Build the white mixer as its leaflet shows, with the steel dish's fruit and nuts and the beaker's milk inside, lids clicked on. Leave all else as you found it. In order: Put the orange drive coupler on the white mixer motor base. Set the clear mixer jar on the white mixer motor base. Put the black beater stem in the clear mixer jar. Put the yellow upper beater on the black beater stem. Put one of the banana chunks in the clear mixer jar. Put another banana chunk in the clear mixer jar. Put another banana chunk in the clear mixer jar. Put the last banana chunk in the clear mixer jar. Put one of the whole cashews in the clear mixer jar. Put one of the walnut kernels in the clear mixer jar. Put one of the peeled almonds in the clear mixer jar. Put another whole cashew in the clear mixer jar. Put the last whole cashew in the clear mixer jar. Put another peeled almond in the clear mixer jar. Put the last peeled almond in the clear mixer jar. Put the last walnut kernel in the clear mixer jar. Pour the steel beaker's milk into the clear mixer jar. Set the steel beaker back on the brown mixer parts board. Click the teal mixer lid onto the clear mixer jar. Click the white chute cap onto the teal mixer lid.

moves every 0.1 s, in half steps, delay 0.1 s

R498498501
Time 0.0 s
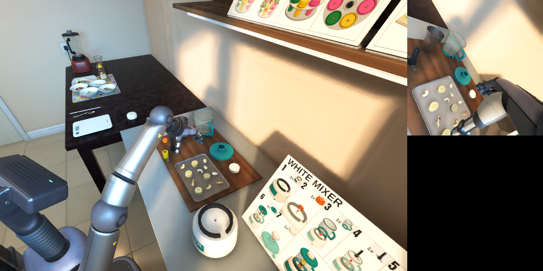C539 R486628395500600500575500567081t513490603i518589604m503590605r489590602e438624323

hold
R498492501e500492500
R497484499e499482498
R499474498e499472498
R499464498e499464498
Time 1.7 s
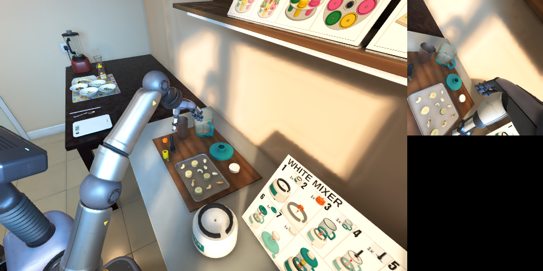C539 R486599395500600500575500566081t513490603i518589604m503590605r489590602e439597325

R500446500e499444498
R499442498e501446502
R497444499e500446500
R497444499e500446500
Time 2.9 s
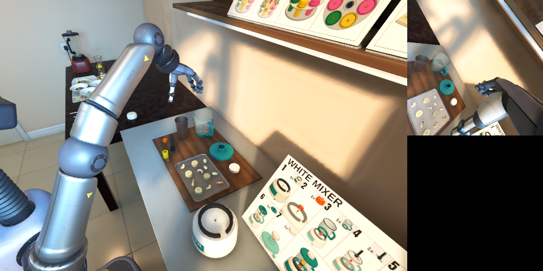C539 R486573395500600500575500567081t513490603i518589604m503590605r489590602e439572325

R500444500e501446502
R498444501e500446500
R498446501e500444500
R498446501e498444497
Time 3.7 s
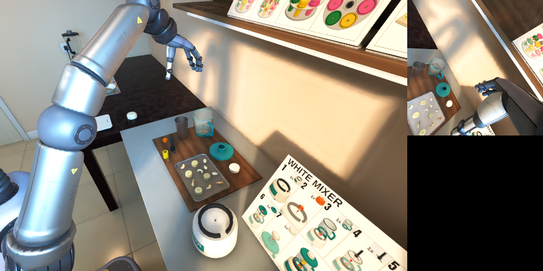C539 R486554395500600500575500567081t513490603i518589604m503590605r489590602e438551325

R498446501e499444498
R498448501e498442497
R497452499e495438491
R497460499e493440488
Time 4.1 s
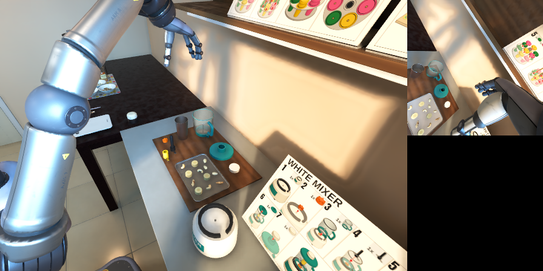C539 R486545395500600500575500567081t513490603i518589604m503590605r489590602e438542325

R497468499e494454490
R500478500e497472495
Re499488498
hold
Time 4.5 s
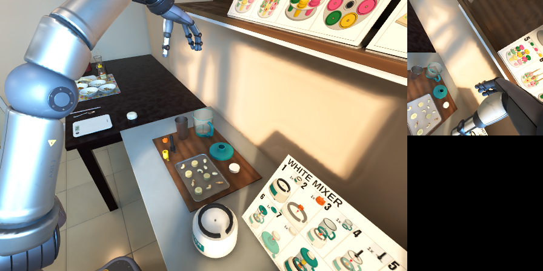C539 R486540395500600500575500567081t513490603i518589604m503590605r489590602e437536323

R497498499
hold
hold
hold
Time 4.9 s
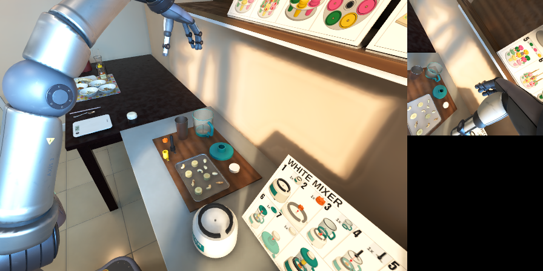C539 R486540395500600500575500567081t513490603i518589604m503590605r489590602e437535323

R498498501
E492503
E471510
E441520
E409531
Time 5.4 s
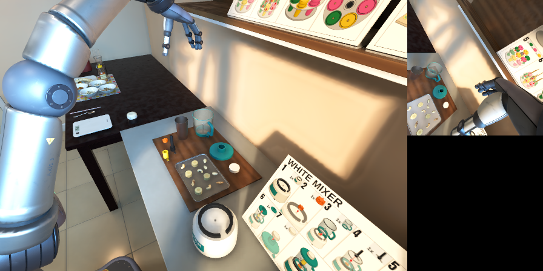C539 R486540395500600500575500567081t513490603i518589604m503590605r489590602e437536323

E380541
E359549
E347553
E347553
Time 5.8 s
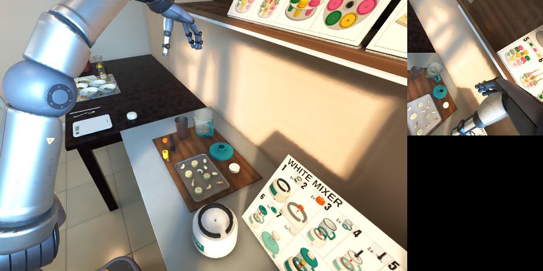C539 R486540395500600500575500567081t513490603i518589604m503590605r489590602e437536323

E356550
E376543
E404533
E439521
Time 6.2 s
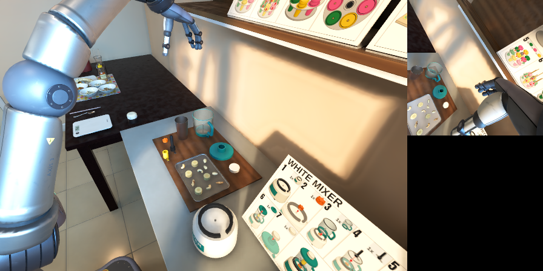C539 R486540395500600500575500567081t513490603i518589604m503590605r489590602e437536323

hold
hold
hold
hold
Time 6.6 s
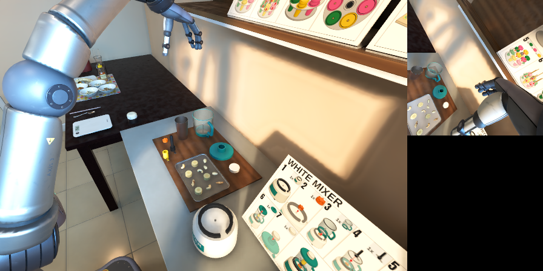C539 R486540395500600500575500567081t513490603i518589604m503590605r489590602e437536323

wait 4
Ri501500500r500489501
Rm501500500r500467495
Ri502500500m502500500r501449473
Rr502457459
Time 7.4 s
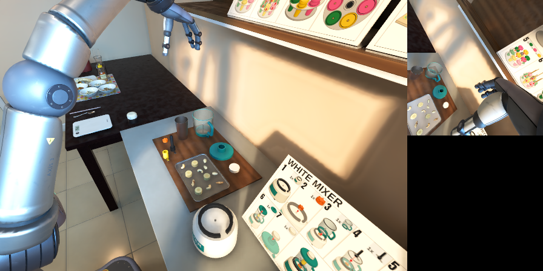C539 R486540395500600500575500567081t513490603i519589604m504590605r489566601e437536323

Rr502479461
hold
Rr500501492
Rr500500497
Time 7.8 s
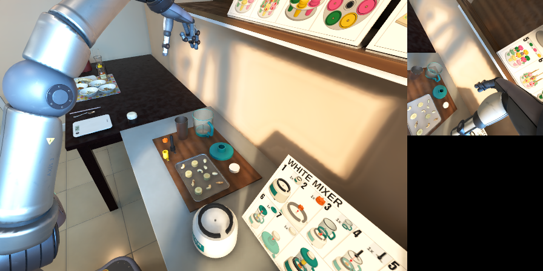C539 R486540395500600500575500567081t513489603i520589604m505590605r492533558e437536323

Rr500500499 B502503501
B507510504
B514520507
B520530511
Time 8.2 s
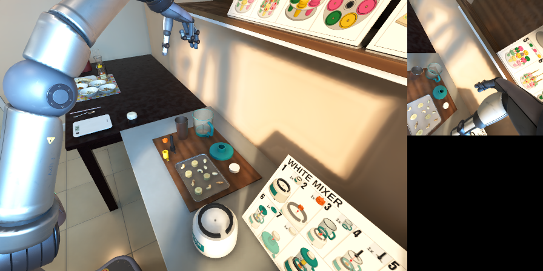C539 R485540397500600500574500567081t513489603i520589604m505590605r492534556e437536329

B525538514
B529545516
B533550517
B535553519
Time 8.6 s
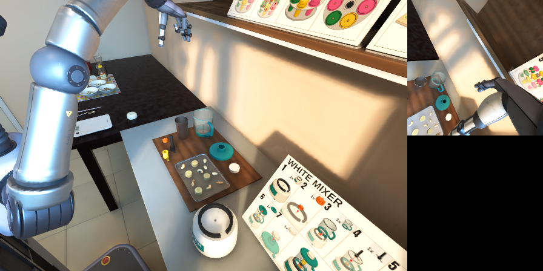C539 R477540423500600500571500570081t513489603i520589604m505590605r492534556e432536354

B536555520
B536556520
B535554519
B533550518
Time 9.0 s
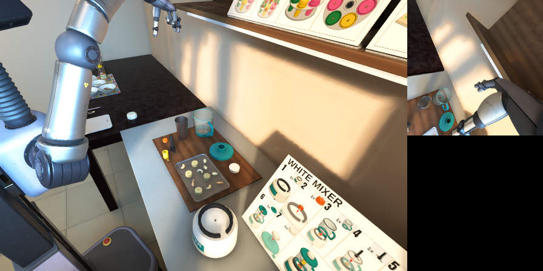C539 R466540457500600500567500574081t513489603i520589604m505590605r492534556e425536385

B530544516
B525538514
B519530511
B514521508
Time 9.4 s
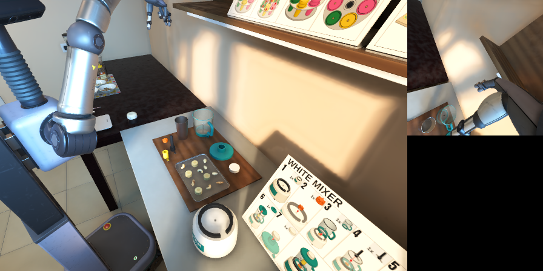C539 R456541484500600500563500577081t513489603i520589604m505590605r492534556e419535406

B508511504
hold
hold
hold
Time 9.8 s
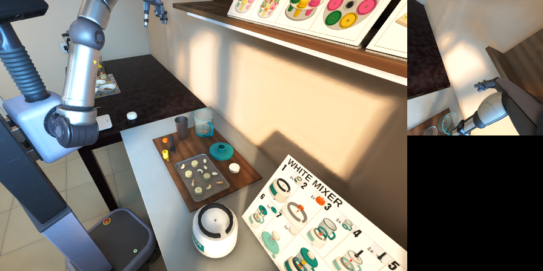C539 R453540489500600500563500578081t513489603i520589604m505590605r492534556e417535410

hold
hold
hold
hold
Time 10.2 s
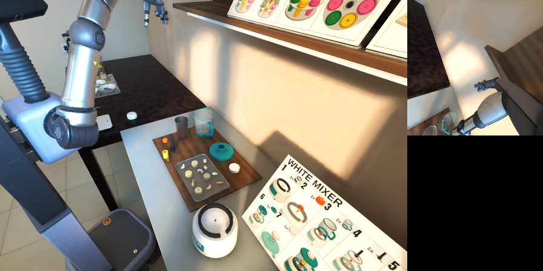C539 R453540489500600500563500578081t513489603i520589604m505590605r492534556e418536410

hold
R484514488t500508501i500489501m500492500
R469530477500502500500t500512501i500485501m500488500
R453548461500506500500t500512501i500487500m500488500
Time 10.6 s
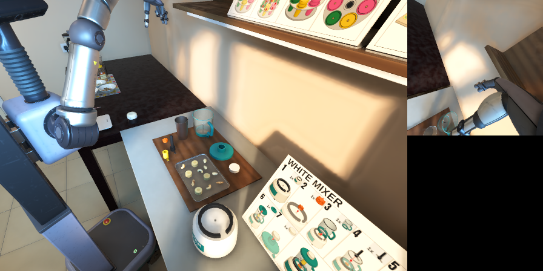C539 R453542488500600500563500578077t513494604i520582606m505585605r492534556e416533406

R444560450500510500500t500512500i500491500m500488500e472460403
R435574443498512502500t500505500m500495500e527472390
R426582438498514500500t500505500m500495500e573488389
R422586435500514498500t500504500i500498500m500498500e585502401
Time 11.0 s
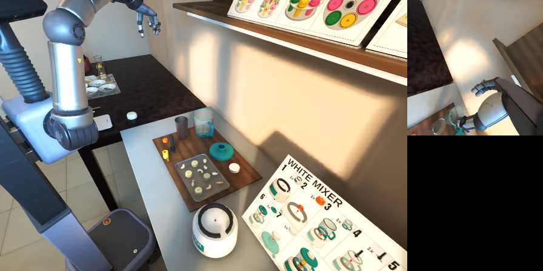C539 R445550481499600500567501575054t513506605i520571605m505573605r492534556e413528394

R420588433502516498500t500514499i500494499m500493499r500500498e575510421
R424598434502520498500t500503500i500498500m500498500r500500499e557514441
R432608438500522500500t500498500i500502500e550516460
R447620446500522500500r500500501e550520482
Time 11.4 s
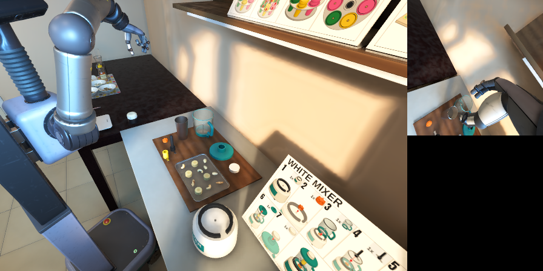C539 R431568469500600500574500567042t513514604i520567605m505568605r492534555e427529378

R464628454500524500500m500501500e555524502
R482634464500524500500e561530523
R497638472500524500500e567538540
R510638483500524502500e560540551
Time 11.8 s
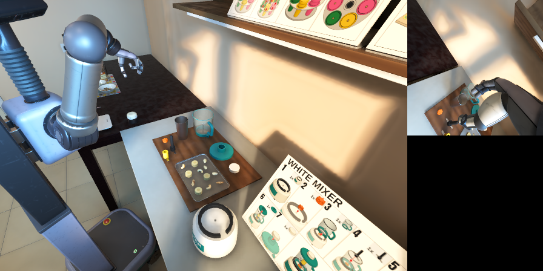C539 R425589461500600500582499557048t513509605i520570605m505570605r492534555e437534380

R523638493500524502500e543534557
R536638500500524500500e527528561
R543636505500524500500e518528566
R545634507500522500500e514532571
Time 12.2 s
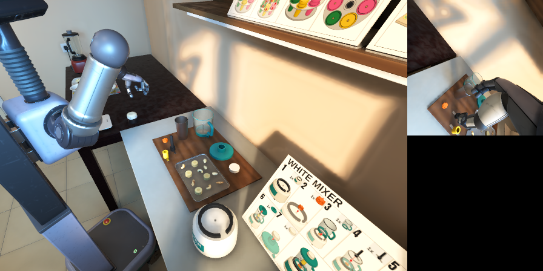C539 R429609460500600500589500546048t513509605i520570605m505570605r492534556e442538387

R547634507500522500500e515538575
R549632506500522500500e517546579
R549632508500520500500e518556580
R545630507500518500500e519562576
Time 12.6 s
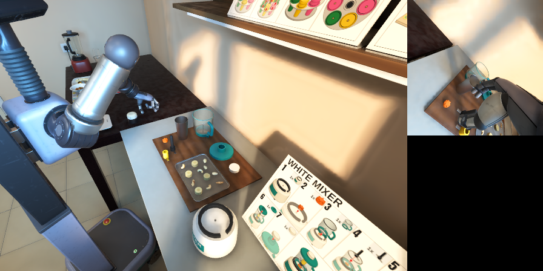C539 R438634461500600500595500532048t513509605i520570605m505570605r492534556e446546402

R541624507500516500500e517568573
R535612506500514498500e515566563
R531600504500512498500
R523586503502508498500
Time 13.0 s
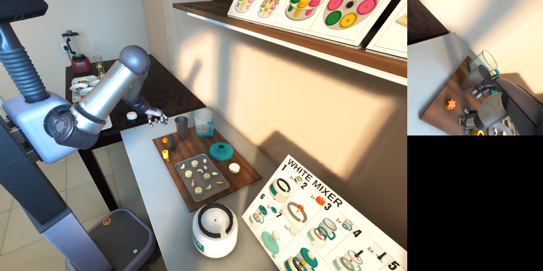C539 R444653462500600500597501524048t513509605i520570605m505570605r492534556e448555411

R514572502502506500500
R508558501
R504544500
R500530500
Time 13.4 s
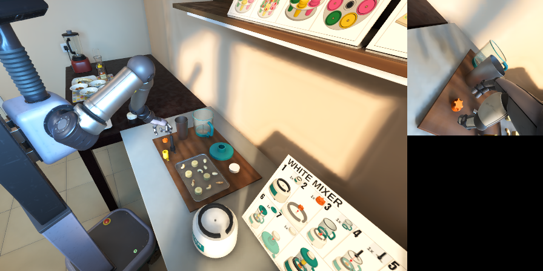C539 R448666463500600500598500520048t513509605i520570605m505570605r492534556e449563418

R498516500
hold
hold
hold
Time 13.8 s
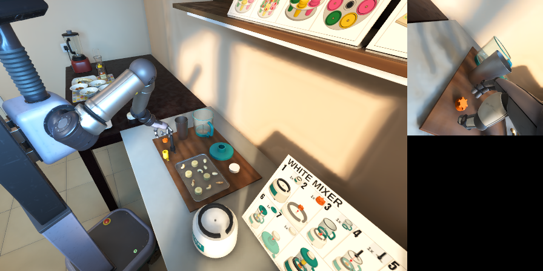C539 R448670463500600500598500520048t513509605i520570605m505570605r492534556e449566420

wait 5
R498500500
R498506500
R500510502
R502512502
R504512504
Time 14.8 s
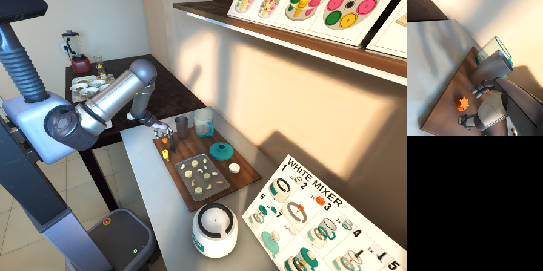C539 R448671463500600500598500520048t513509605i520570605m505570605r492534556e449567420

R504512504
R502512502
R500512502
R500512500
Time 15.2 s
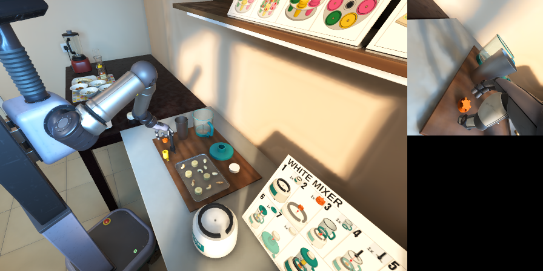C539 R449673463500600500598500520048t513509605i520570605m505570605r492534556e449569421

R500510500
R498508500500500498500
R498508500
R498506500
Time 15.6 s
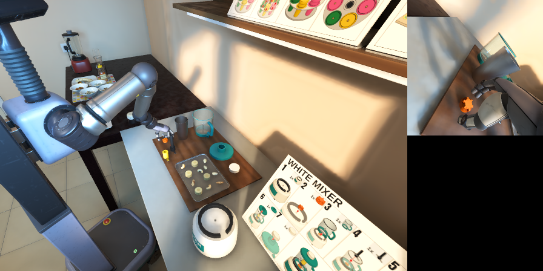C539 R449675463500600500598500520048t513509605i520570605m505570605r492534556e449570422

R498506500
R498506500
hold
R498504500
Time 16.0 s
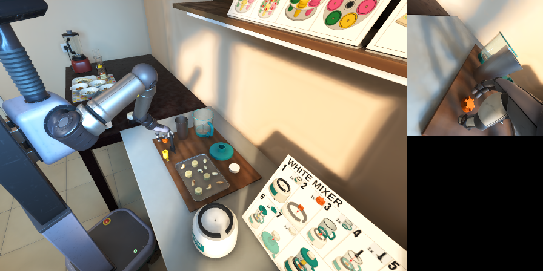C539 R449677464501600500598499520048t513509605i520570605m505570605r492534556e449571423

R498504500
R498506500
hold
R498498500
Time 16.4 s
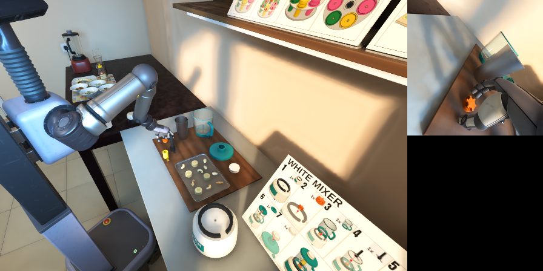C539 R449677464501600500598499520048t513509604i520570605m505570605r492534556e449572423

hold
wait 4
R500500498500498500500t500503500i500497500m500498500
Rt500505500i500495500m500495500
R500498498498496502500t500505500i500495500
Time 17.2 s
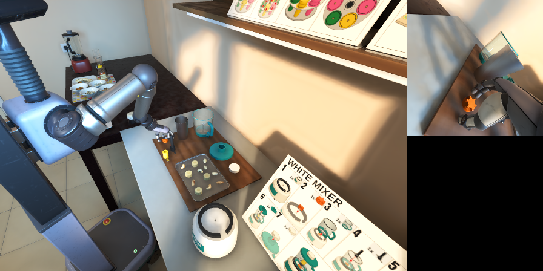C539 R449677464500600500598499521046t513510605i520568605m505569605r492534556e449572423

Rt500505500i500495500m500495500
R498498500500496500500t500504500i500495500m500495500
R498500500500496500500t500504500i500495500m500495500
R498500500500494500500t500504500i500495500m500495500
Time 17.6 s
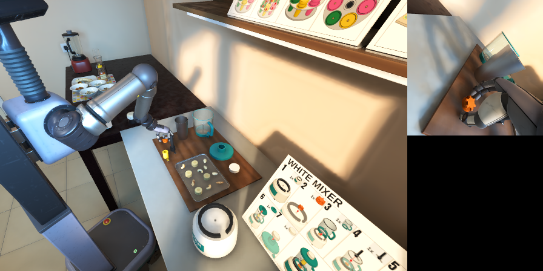C539 R449677463500600500597500523034t513515605i520562605m505562605r492534556e449571423

Rt500504500i500495500m500495500
R498500500500496500500t500504500i500495500m500495500
R498500500500496500500t500505500i500495500m500495500
Rt500505500i500495500m500495500
